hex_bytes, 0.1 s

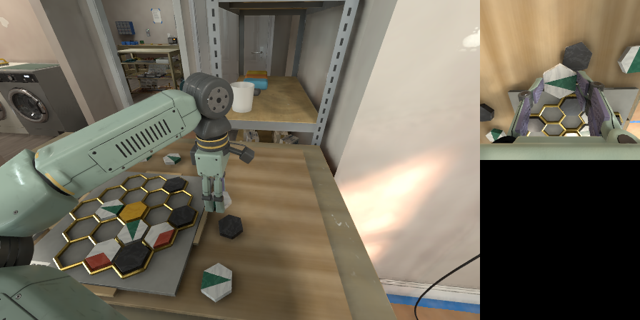R -54 345 345, 1 100 0, -15 1 -99, 57. Base. Head 8 35. Camera 431, 0 57 82, 100 0 0

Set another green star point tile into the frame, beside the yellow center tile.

6E47F38018068008B3970800800800800800
